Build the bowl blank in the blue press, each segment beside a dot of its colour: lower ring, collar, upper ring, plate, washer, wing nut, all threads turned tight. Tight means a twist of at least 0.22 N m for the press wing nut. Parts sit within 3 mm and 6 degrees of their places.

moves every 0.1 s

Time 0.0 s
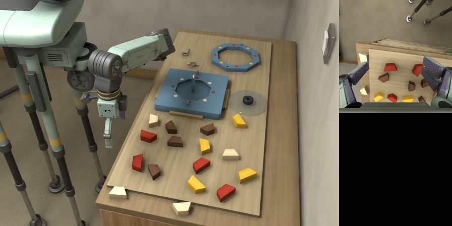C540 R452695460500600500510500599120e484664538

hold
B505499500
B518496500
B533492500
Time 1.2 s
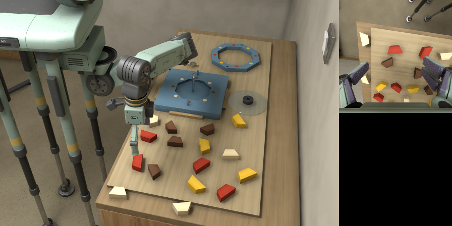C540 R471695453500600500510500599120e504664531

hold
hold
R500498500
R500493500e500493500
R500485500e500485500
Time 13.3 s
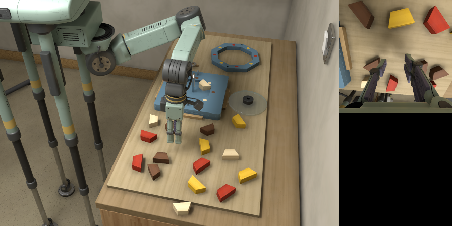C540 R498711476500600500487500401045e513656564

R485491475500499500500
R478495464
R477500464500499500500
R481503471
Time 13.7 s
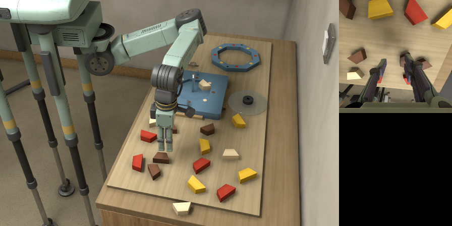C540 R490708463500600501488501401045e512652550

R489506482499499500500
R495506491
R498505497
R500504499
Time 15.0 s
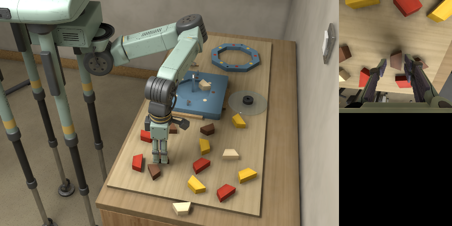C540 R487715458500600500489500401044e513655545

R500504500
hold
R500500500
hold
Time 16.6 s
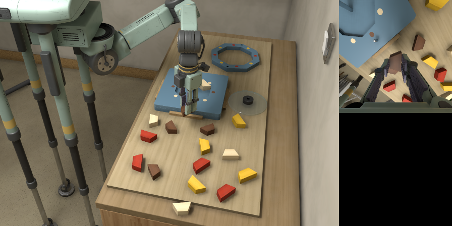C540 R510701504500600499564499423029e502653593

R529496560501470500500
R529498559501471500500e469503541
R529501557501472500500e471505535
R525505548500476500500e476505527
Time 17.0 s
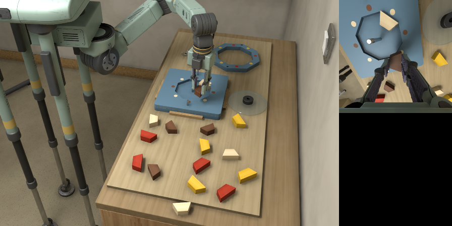C540 R521700526500600500588500453029e488654612

R519508537501481500500e482504519
R512509523501488500500
R505508511501495500500
R502507503
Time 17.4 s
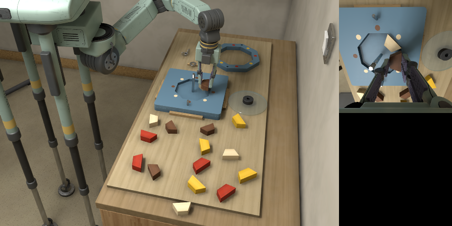C540 R528704541499600500597501476029e483656617

R501505500
hold
hold
hold
R500504499499499500500
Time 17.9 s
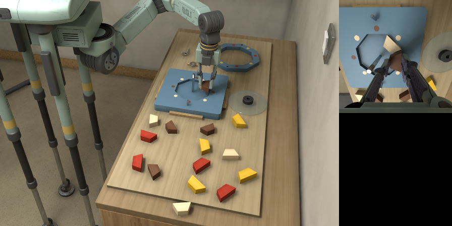C540 R528705541500600500597500476029e483656617

R500508499499499499500
R501510499
R500511500
R501510500
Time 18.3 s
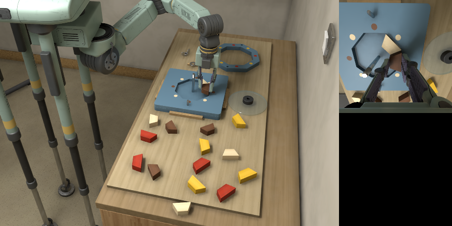C540 R528709540501600500597499477029e483658618

R501509501
R501506501
R501504501500500500510
R501502501500500500507
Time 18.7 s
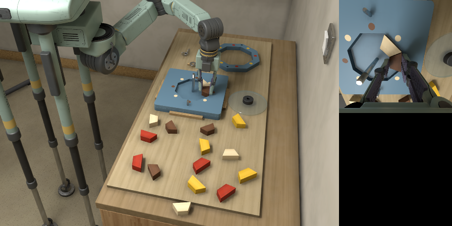C540 R529712541500600499597499477030e483659619

hold
R500500500
hold
hold
R500492497500502500500
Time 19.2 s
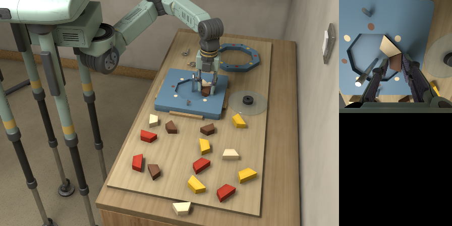C540 R529712541500600499597499477036e483660619

R501485491500505500509
R505483474500512500500
R508487456500520500500
R510491442500527500500e541499454
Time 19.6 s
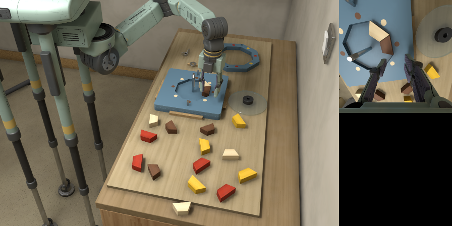C540 R531706527500600499590500456045e490657610

R511495438501530500500e541502449
R511498434500532500500e539503442
R511501434500532500500e533505441
R511502434499532499500
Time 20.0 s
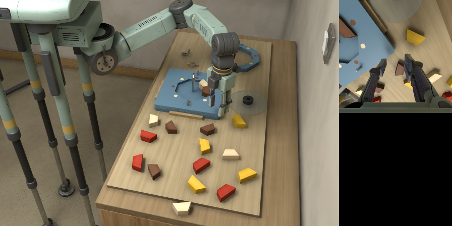C540 R536705499499600500560501420045e507658587

R511504432499532499500
R512506433499532499500
R512508435500531499500
R510510444500527499500
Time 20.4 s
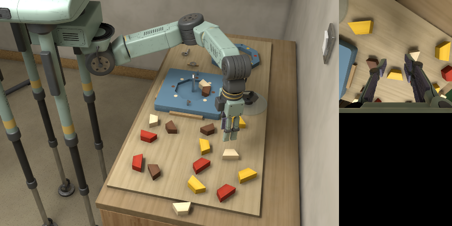C540 R541707472499600501519501402045e515661559

R507510457499521499500
R505509473499513499500
R504507488499506499500
R502505496
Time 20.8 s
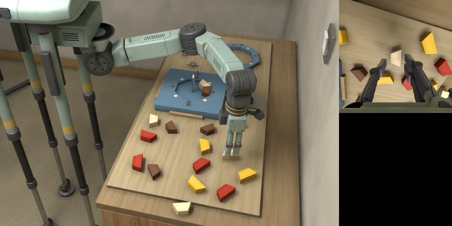C540 R543711461500600500501500400045e516663546

R501504499
R500503500500500500500
hold
hold
hold
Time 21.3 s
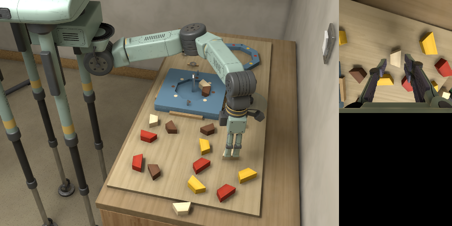C540 R543712461500600500501500400045e516664546

R501504501499501500500
R501508501
R501511501
R500510500500501500476
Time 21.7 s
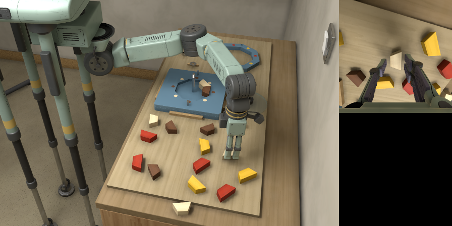C540 R543715462500600500500500400045e516665547

R500508500
R500504500500500500500
hold
hold
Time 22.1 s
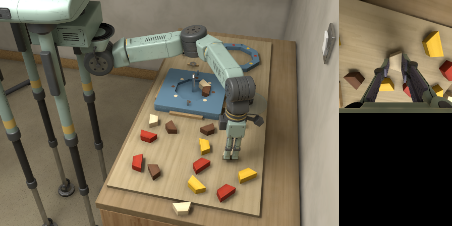C540 R543717462500600500500500400029e516666548

hold
hold
hold
R500495503500499500500
R498489509500498500500
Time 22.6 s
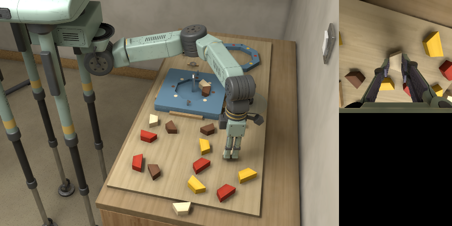C540 R543715462500600500501500400029e516666548

R493485524500495500500
R488484540500491500500e497492541
R486485551500489501500e494494552
R485487556501488501500e490494555
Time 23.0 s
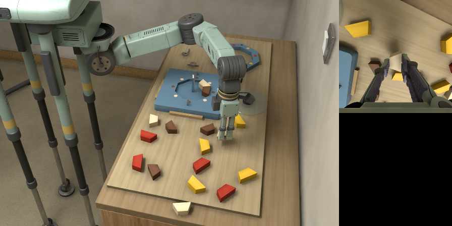C540 R539709477501600499512499401029e515663564

R483489558501487501500e486494556
R482489560501487501500e482496557
R483491560500487501500e477495556
R483493560501487501500e473496555
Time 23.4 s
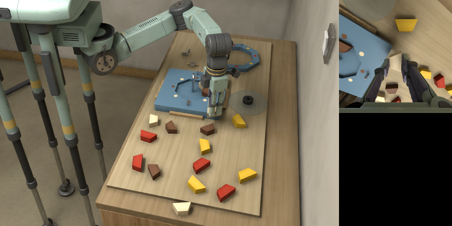C540 R531705502501600499530499405029e507660588

R483494560501487501500e470499552
R483495559501487501500e467502550
R485498550500488501500
R488500541500490501500
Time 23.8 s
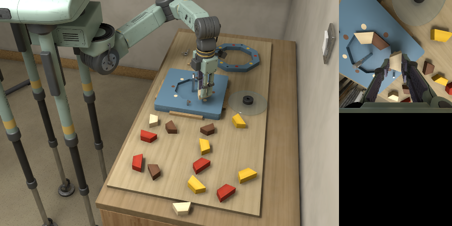C540 R524703527501600499549499413029e493661609

R493503526501494501500
R496504514501497501500
R499505505
R500504502
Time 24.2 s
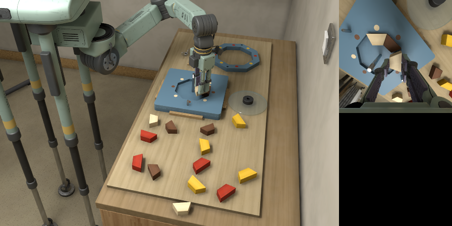C540 R522705533500600500552500415029e488662615

hold
hold
hold
R500504499
R500508499
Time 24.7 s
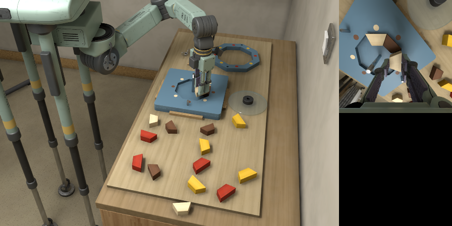C540 R522706533500600500552500415029e488662615

R500511500499500500500
R500511500
R501510500
R501509500
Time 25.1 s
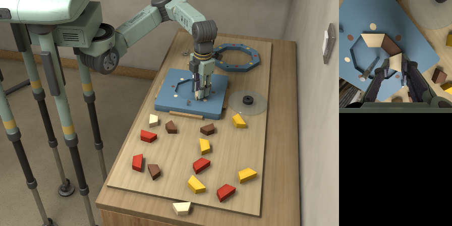C540 R523711533500600499552499415029e488665616

R501507500
R501504500500500500510
R501501500500500500507
hold
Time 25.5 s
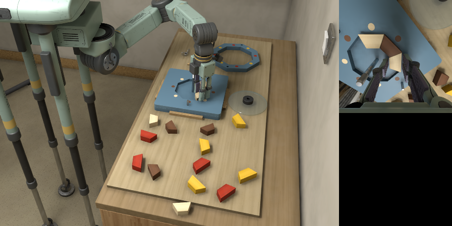C540 R523712533500600499552499415036e489666616

R500500500
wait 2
R499494498500501500500
R497487493500504500500
R491484480500511500500
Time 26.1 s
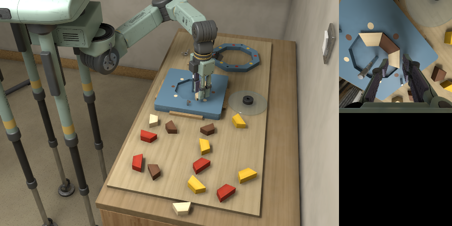C540 R522709531500600499548499413036e489664615

R485485467500519500509e520494477
R480488455501526500500e528495466
R476491447501530500500
R474494443500532500500
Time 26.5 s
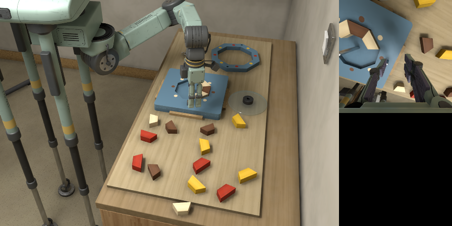C540 R513704511500600500511500401045e500661601

R474495444499532500500
R473497443499532500500
R474499443500532500500e523501441
R474501443500533500500
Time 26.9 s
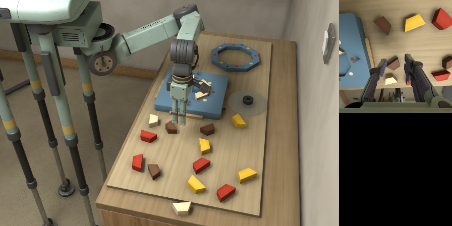C540 R502703486500600501464500407045e511660578

R474502443499533500500
R474503443499532500500
R474504443499532500500
R474507443500532500500
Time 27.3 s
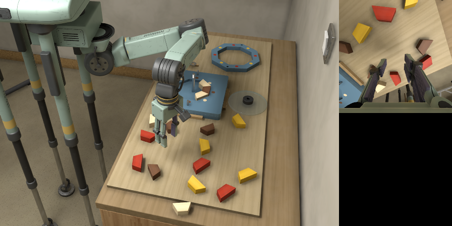C540 R492704465500600501429500430045e515660551

R476509447499530500500
R480511457499524500500e496511455
R487512469499518500500
R493511481499511500500
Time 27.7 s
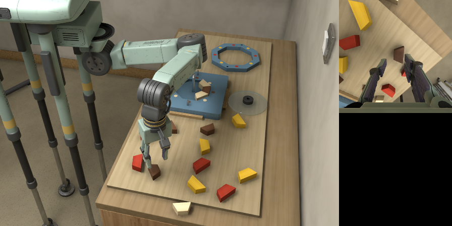C540 R483709445500600501407500462045e513664529

R497509491499505500500
R499506498
R500505500
hold
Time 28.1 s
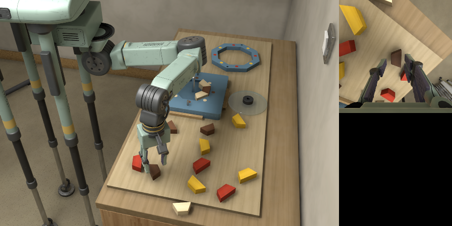C540 R482711444500600500406500465045e513665527

hold
hold
R501504500
R501508500500499500500
R501511500
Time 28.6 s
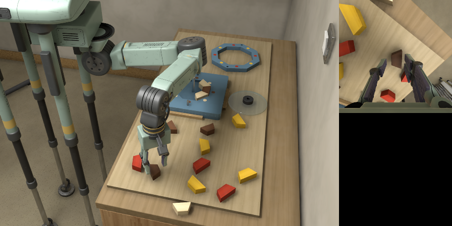C540 R483713444500600500407500464045e513666528

R501510500499499500476
R501508500
hold
R500502500
